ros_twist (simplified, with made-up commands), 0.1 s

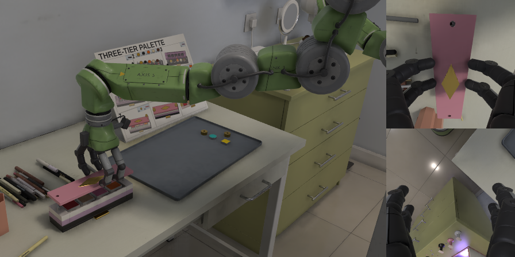R 436 -259 203, 0 0 -100, 60 80 0, 126, tips 18 -74 147, 18 74 147, -18 74 147, -18 -74 147. L 441 537 87, 0 0 -100, -99 -15 0, 46, tips 18 32 135, 18 -30 135, -18 -30 136, -18 31 135. Base. Camera -418 964 695, 69 -57 -44, -61 -79 6

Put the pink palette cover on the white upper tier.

right_twist: {linear: {x: 0.000, y: 0.000, z: 0.000}, angular: {x: 0.00, y: 0.00, z: 0.00}}
right_gripper: {position: 0.126}
right_thumb: {thumb_x: 0.000, thumb_y: 0.000, thumb_z: 0.000}
right_index: {index_x: 0.000, index_y: 0.000, index_z: 0.000}
right_middle: {middle_x: 0.000, middle_y: 0.000, middle_z: 0.000}
right_ring: {ring_x: 0.000, ring_y: 0.000, ring_z: 0.000}
left_twist: {linear: {x: 0.005, y: 0.000, z: -0.004}, angular: {x: 0.00, y: 0.00, z: 0.00}}
left_gripper: {position: 0.031}
left_thumb: {thumb_x: 0.000, thumb_y: 0.000, thumb_z: 0.000}
left_index: {index_x: 0.000, index_y: 0.000, index_z: 0.000}
left_middle: {middle_x: 0.000, middle_y: 0.000, middle_z: 0.000}
left_ring: {ring_x: 0.000, ring_y: 0.000, ring_z: 0.000}
cmd_vel: {linear: {x: 0.000, y: 0.000}, angular: {z: 0.00}}
